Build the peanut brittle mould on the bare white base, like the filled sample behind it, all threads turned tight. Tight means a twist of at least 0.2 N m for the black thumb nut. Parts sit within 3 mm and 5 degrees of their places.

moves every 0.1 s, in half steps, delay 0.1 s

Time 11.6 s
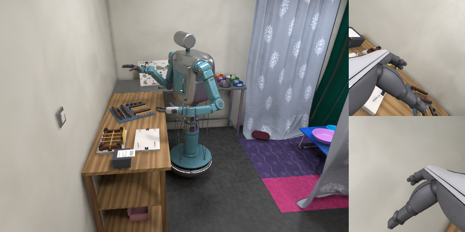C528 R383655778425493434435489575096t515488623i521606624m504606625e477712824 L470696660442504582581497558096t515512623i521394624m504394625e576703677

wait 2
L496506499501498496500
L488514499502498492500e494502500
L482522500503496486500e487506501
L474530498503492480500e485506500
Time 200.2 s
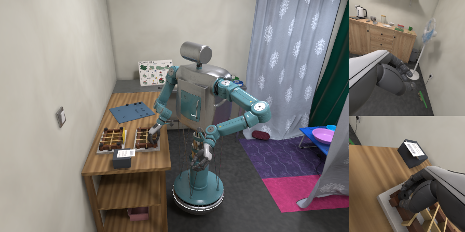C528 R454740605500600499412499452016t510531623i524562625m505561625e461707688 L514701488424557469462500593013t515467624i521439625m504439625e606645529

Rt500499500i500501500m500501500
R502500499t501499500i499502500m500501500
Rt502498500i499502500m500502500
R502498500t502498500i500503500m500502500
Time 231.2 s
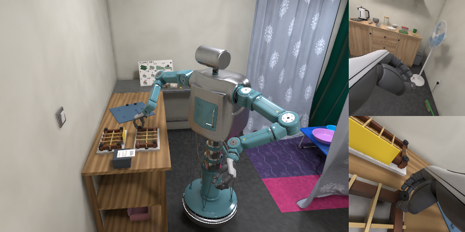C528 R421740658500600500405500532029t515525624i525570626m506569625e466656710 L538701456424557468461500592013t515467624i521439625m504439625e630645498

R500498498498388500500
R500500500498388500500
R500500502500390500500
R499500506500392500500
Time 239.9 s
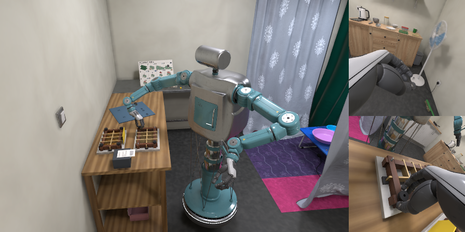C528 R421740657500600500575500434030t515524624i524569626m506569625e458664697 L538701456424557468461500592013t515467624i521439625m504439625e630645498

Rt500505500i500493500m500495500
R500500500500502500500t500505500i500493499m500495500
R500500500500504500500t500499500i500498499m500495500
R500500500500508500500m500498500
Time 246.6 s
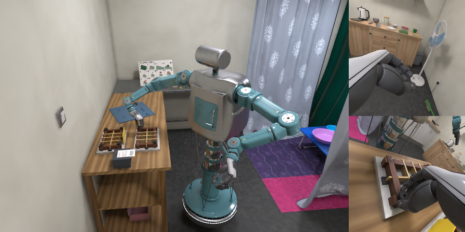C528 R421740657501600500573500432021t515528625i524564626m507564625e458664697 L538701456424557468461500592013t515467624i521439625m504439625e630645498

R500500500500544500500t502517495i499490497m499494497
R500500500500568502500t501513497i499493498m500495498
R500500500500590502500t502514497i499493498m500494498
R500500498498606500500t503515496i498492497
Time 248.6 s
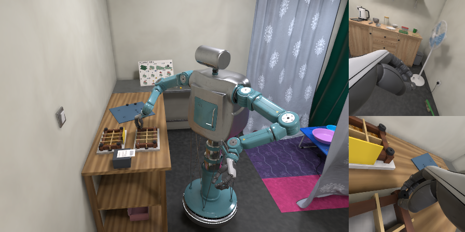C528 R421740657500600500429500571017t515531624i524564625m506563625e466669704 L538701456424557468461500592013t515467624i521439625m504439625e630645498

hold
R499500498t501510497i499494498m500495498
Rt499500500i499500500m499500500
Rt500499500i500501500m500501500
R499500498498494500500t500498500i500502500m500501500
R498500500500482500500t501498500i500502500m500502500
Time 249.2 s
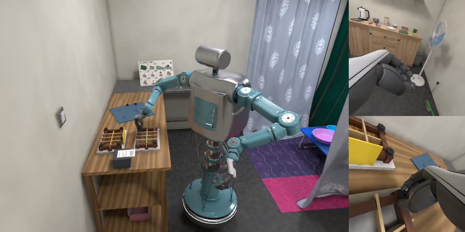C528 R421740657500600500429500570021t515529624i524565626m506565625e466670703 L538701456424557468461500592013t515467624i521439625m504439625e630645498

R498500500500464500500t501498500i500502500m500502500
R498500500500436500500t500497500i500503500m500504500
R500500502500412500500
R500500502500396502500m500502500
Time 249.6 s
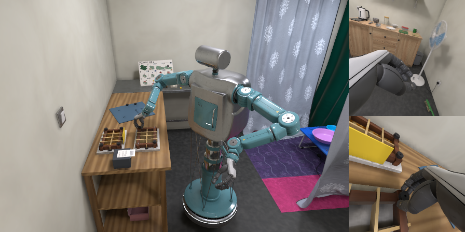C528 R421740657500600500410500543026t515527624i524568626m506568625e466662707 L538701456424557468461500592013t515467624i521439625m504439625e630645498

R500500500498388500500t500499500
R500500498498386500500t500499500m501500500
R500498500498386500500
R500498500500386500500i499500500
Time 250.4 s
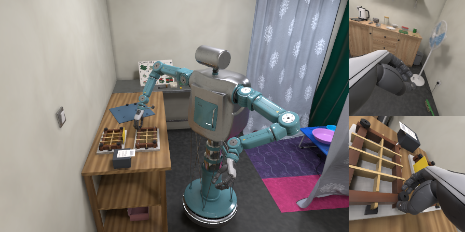C528 R421740657500600500460500408029t515525624i524569626m507569625e463637710 L538701456424557468461500592013t515467624i521439625m504439625e630645498

R500500500500388500500
R501500502500388498500e486596466
R501500502500390498500
R500498498500406498500
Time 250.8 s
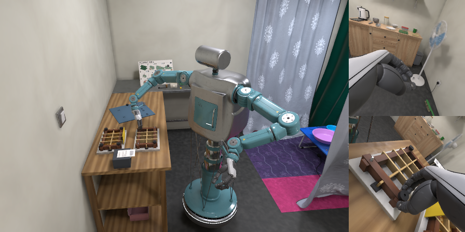C528 R420740658499600499538500408029t515525624i523569626m507569625e463654707 L538701456424557468461500592013t515467624i521439625m504439625e630645498

R501500496502428499500
R500500498502460499500
hold
R502500500500498500500
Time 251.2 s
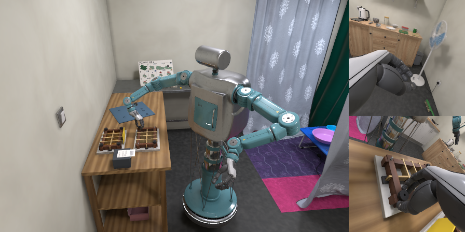C528 R420740658500600500574500432029t515525624i523569626m507569625e458664697 L538701456424557468461500592013t515467624i521439625m504439625e630645498

hold
hold
R500498498t500504501i500494500m500495500
Rt500510501m500490500
R500498500500502500500i500494500m500493500
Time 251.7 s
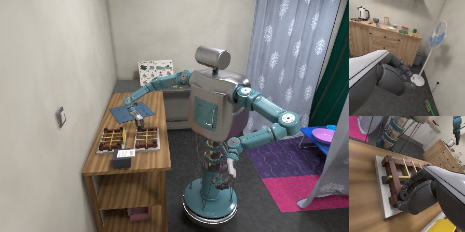C528 R420740657500600500574500432028t515525624i523568626m507569625e458664697 L538701456424557468461500592013t515467624i521439625m504439625e630645498

R500500500t500500499i500494500m500495500
R502500500500504500500t501511496i499494498m499496497
R502502500500508500500t502522491i498489496m499490495
R500500502500518500500t504532487i498486494m499487493
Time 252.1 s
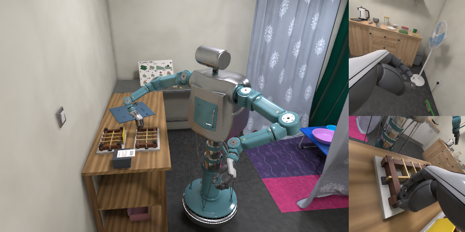C528 R421740657500600500573500432020t515528625i524564626m507563626e458663698 L538701456424557468461500592013t515467624i521439625m504439625e630645498

R500500500500532500500t503528489i498488495m500489495
R500498498500556500500t503521493i499490497m500491497
R500498498500580500500t503521493
R500498498498596500500
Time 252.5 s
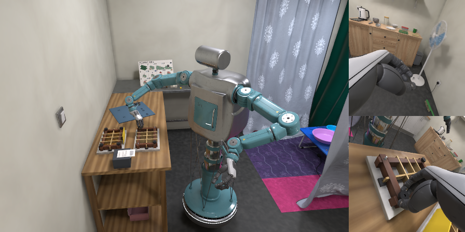C528 R421740658500600500555500416017t514530624i524562625m507562625e460660702 L538701456424557468461500592013t515467624i521439625m504439625e630645498

R500498498498604500500t504523492i498490497m499490496
R501498496500608500500t505526490i498488496m499489495
R500498498500608500500t505529488i497487495m499487494
R500498498500608500500t505531488i497487495
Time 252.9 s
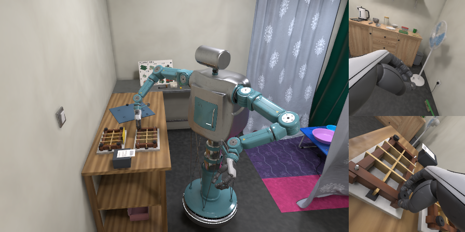C528 R421740658501600500486500401017t514530624i524562625m506562625e463643710 L538701456424557468461500592013t515467624i521439625m504439625e630645498

R500498498500608502500
R499498496500608502500t506530488i498486495
R499498496500608502500
R499498498500608500500
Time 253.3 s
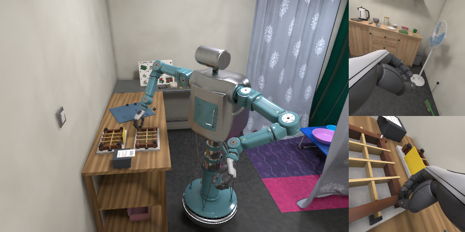C528 R421740657500600499420500439017t513530624i523562625m506562625e463634709 L538701456424557468461500592013t515467624i521439625m504439625e630645498

R499498498500608500500
R499498498500606500500
R501498496500604500500e518624492
R501498496500592500500
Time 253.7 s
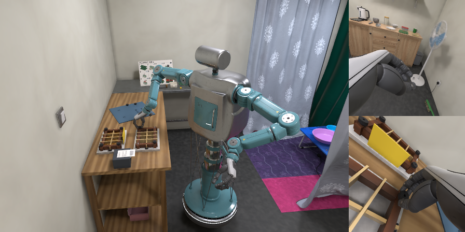C528 R421740657500600500401500512016t514531624i525562625m506562625e464647710 L538701456424557468461500592013t515467624i521439625m504439625e630645498

R500498498500576500500
R499498498500558500500
R499498496502544500500t509529488m499485493
R499498496500526500500
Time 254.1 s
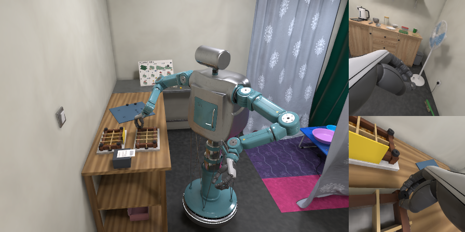C528 R421740657500600499422501563016t511532624i525562625m506563625e467667706 L538701456424557468461500592013t515467624i521439625m504439625e630645498

R499498498500510500500
hold
Rt512529488i496486494
hold
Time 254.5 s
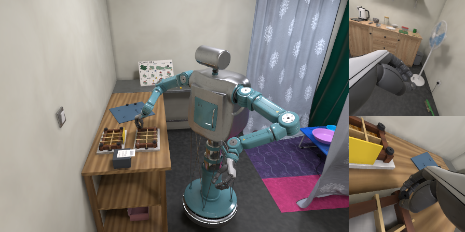C528 R421740657501600500430500571016t511532624i525561625m505564625e467671704 L538701456424557468461500592013t515467624i521439625m504439625e630645498

hold
hold
R498496500
R496496499
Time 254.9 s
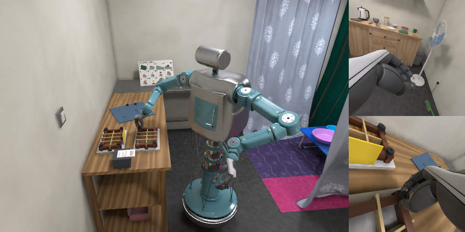C528 R421740657500600500429500571016t511531624i523562625m505563625e467671703 L538701456424557468461500592013t515467624i521439625m504439625e630645498

Rt513529488
hold
hold
R500496500500510500500
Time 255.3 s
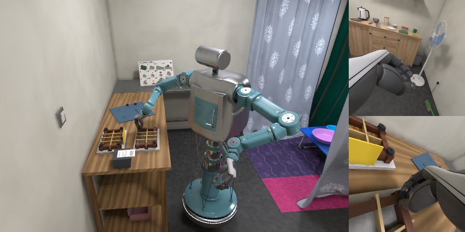C528 R421740657501600500429500571016t513531624i523562625m505563625e467671703 L538701456424557468461500592013t515467624i521439625m504439625e630645498

R500498500500520500500
R500498498500524500500
R500496498500524500500
R500498500500522500500
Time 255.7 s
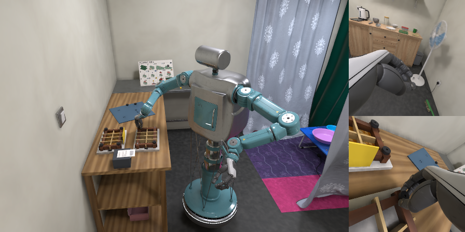C528 R421740657500600500438500579016t513531624i523562625m505563625e467674701 L538701456424557468461500592013t515467624i521439625m504439625e630645498

R500498500500520500500
R500496500500514500500
hold
hold
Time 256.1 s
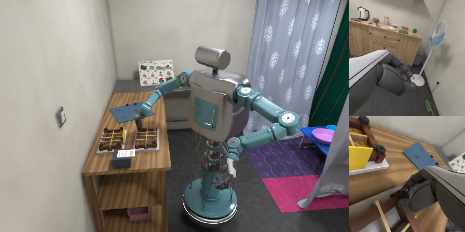C528 R421740657501600500447501585016t513531624i523562625m505563625e467677699 L538701456424557468461500592013t515467624i521439625m504439625e630645498

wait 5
Rt506516495i499492498m500492497
Rt499500500i500499500m500499500
Rt500499500i500501500m500501500
R502498499t501499500i500502500m500501500
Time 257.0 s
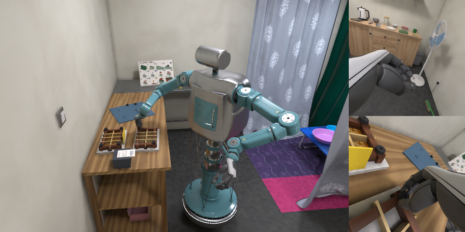C528 R421740657500600500447501585018t513530624i524562625m505564625e467677699 L538701456424557468461500592013t515467624i521439625m504439625e630645498

R502498499500502500500t502499500i500502500m500502500
Rt501498500i500503500m500502500
R502488500t501491500i500509500m500508499
R502476500t501492500m501507499
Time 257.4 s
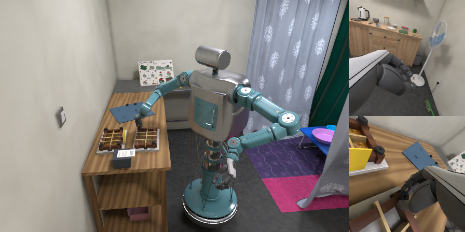C528 R421739657500600500448500586023t513528624i524565625m505566626e467677699 L538701456424557468461500592013t515467624i521439625m504439625e630645498

R500464502t501495500i500506500m501505500
R500460500t501499500i500501500m501501500e490476508
R500464500
R500474500
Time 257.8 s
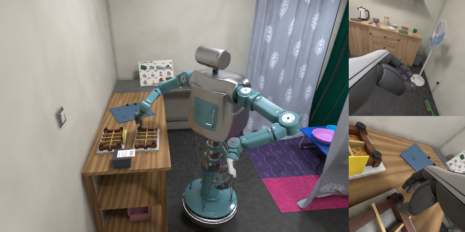C528 R421733657500600500448500586037t514521624i524573625m506573625e466674700 L538701456424557468461500592013t515467624i521439625m504439625e630645498

hold
R500496500
hold
hold
hold
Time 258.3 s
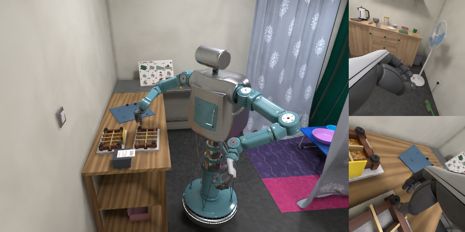C528 R421729657500600500448500586036t515521624i524572625m506573625e465672701 L538701456424557468461500592013t515467624i521439625m504439625e630645498

hold
R500504500
hold
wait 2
R490502514500496500500
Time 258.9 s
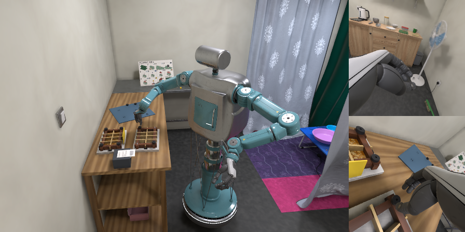C528 R421730657500600500448500586036t515521624i524572625m506573625e465672700 L538701456424557468461500592013t515467624i521439625m504439625e630645498

R478504530500490500500
R465504551500486500500
R454506567500482500500
R445508581500476500500
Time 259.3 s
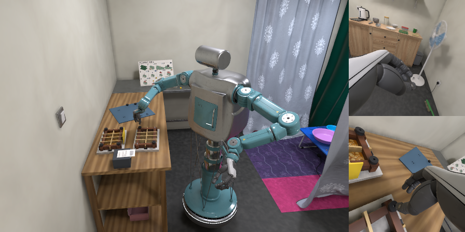C528 R417731663501600500443500582036t515521624i524572625m506573625e465667704 L538701456424557468461500592013t515467624i521439625m504439625e630645498

R439508588500474500500
R434508591500474502500
R434508589500474502500
R434508589500472500500
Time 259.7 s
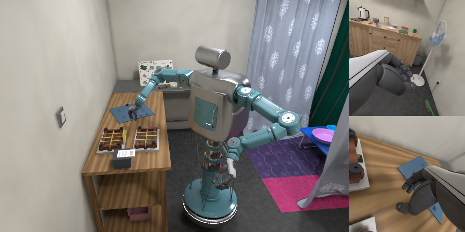C528 R407732678501600500432501573036t515521624i524572625m506573625e464648710 L538701456424557468461500592013t515467624i521439625m504439625e630645498

R434508591500472500500
R436508591500474502500
R439508588500474502500
R443508579500478502500
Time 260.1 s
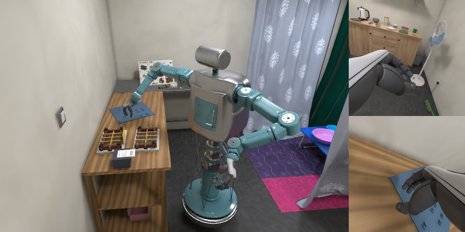C528 R391734699501600500417500556036t515521624i524572625m506573625e462638708 L538701456424557468461500592013t515467624i521439625m504439625e630645498

R450508568500480502500
R465508549500486500500
R478506532502490500500
R490502514
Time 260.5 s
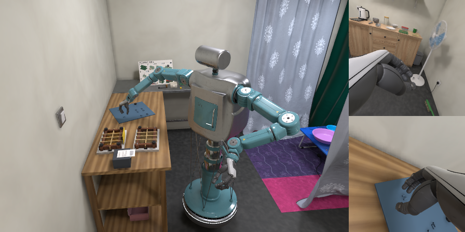C528 R381736713500600500410501544036t515521624i524572625m506573625e465649710 L538701456424557468461500592013t515467624i521439625m504439625e630645498

R497500505
hold
hold
hold
B498498500
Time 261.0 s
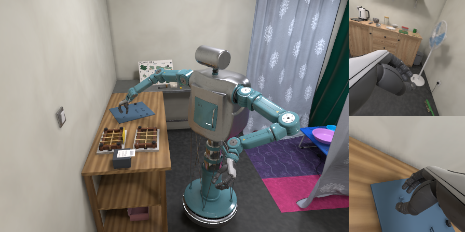C528 R380736715500600500410500543036t515521624i524572625m506573625e465652710 L538701456424557468461500592013t515467624i521439625m504439625e630645498

B494491500
B487481500
B479470500
B473462499
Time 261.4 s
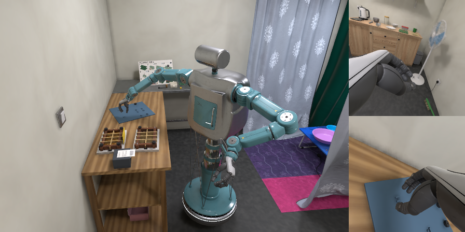C528 R379736721500600501410500543036t515521624i524572625m506573625e465652715 L538701462424557469461499592013t515467624i521439625m504439625e629645503

B469455499
B466451499
B464448500
B463447500
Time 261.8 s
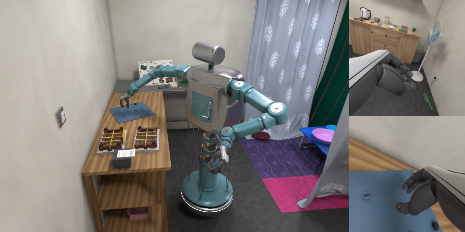C528 R377736746500600501410500543036t515521624i524572625m506573625e463652738 L535701487424557469462500592013t515467624i521439625m504439625e627645525

B464448499
B466452499
B470458499
B475465500
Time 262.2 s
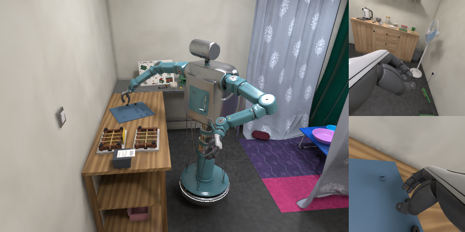C528 R375736774500600500410500543036t515521624i524572625m506573625e460652765 L532700514424557469462500592013t515467624i521439625m504439625e624645553

B481473500
B488483500
B495493500
hold
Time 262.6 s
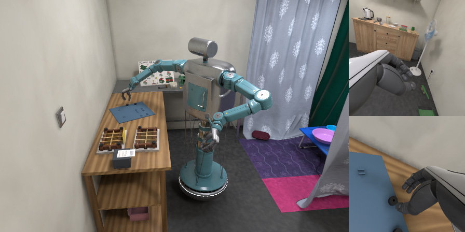C528 R374736787500600500410500543036t515521624i524572625m506573625e459652781 L531700527424557469462500592013t515467624i521439625m504439625e623645568

hold
hold
hold
hold
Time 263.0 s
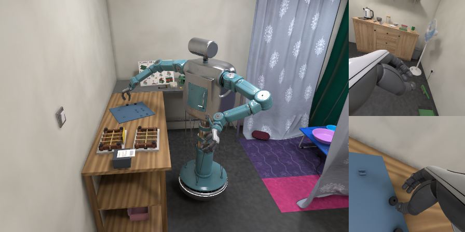C528 R374736786500600500410500543036t515521624i524572625m506573625e459652781 L531701526424557469462500592013t515467624i521439625m504439625e623645568

hold
R498516501
R497534503
R497552503
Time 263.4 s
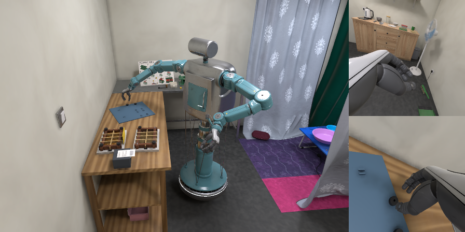C528 R373737786500600501410500543036t515521624i524572625m506573625e459653781 L531701526424557469462500592013t515467624i521439625m504439625e623645568

R500558502
R500552500
R500536500
R500518500
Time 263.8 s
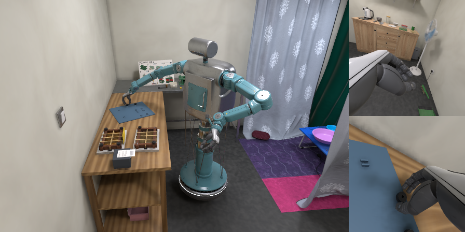C528 R373748787500600500410500543036t515521624i524572625m506573625e460666776 L531701526424557469462500592013t515467624i521439625m504439625e623645568

hold
hold
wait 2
Rt500505500i500495500m500495500
hold
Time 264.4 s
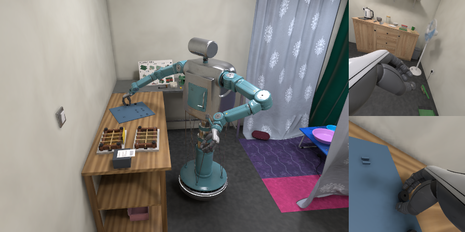C528 R373750787500600500410500543036t515521624i524572625m506573625e460668775 L531701526424557469462500592013t515467624i521439625m504439625e623645568

Rt500505500i500495500
Rt500504500i500495500m500495500
Rt500504500i500495500m500495500
Rt500504500i500495500
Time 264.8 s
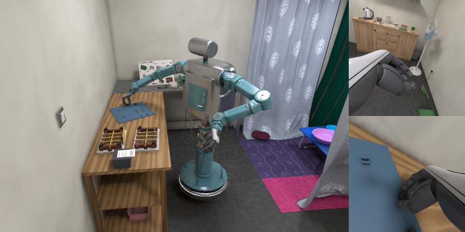C528 R373750787500600500410500543024t515527624i524566625m506566625e460668775 L531701526424557469462500592013t515467624i521439625m504439625e623645568

Rt500504500i500495500m500495500
Rt500501500i500499500m500499500
Rt501508498i499496499m500497499
Rt502516495i499494497m500494497
Rt502521493i498491497m500492496
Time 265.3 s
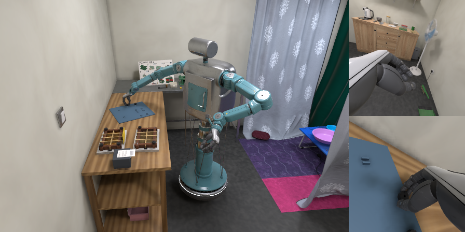C528 R373750787500600501410500543019t515529625i524563626m506563625e460668775 L531701526424557469462500592013t515467624i521439625m504439625e623645568

Rt502519494
Rt502519494i498489497m499490496
Re504510499
Re509518498
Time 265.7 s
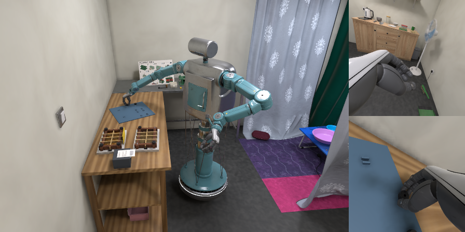C528 R373750787500600501410500543017t515530624i524563625m506563625e460668775 L531701526424557469462500592013t515467624i521439625m504439625e623645568

Re511522497
R500500500e509522496
R500500500e507516496
Re504508499
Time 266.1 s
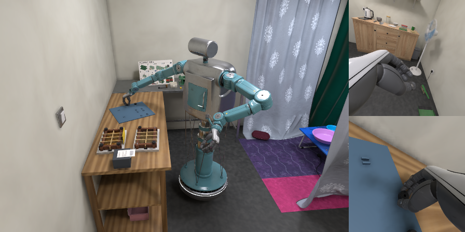C528 R373750787500600500410500543017t515530624i524563625m505562625e462672774 L531701526424557469462500592013t515467624i521439625m504439625e623645568

R500490500
R502474499500498500500
R507452489500490502500
R517440473498478500500
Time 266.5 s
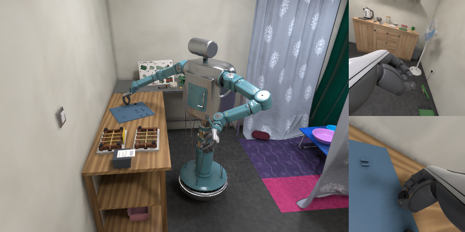C528 R373746786500600501409500542017t515530624i524563625m505562625e463671776 L531701526424557469462500592013t515467624i521439625m504439625e623645568

R529440452498464500500e531444551
R540450432499450498500e545472544
R549460421500440500500
R550472418500434500500t501519494m500492497
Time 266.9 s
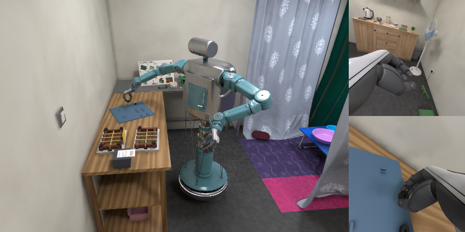C528 R380735775500600500401500515017t515530624i524562625m505562625e469661786 L531701526424557469462500592013t515467624i521439625m504439625e623645568

R552484416500432500500
R552494416498432500500
R552498416498434500500
R552500416500434498500e508514500
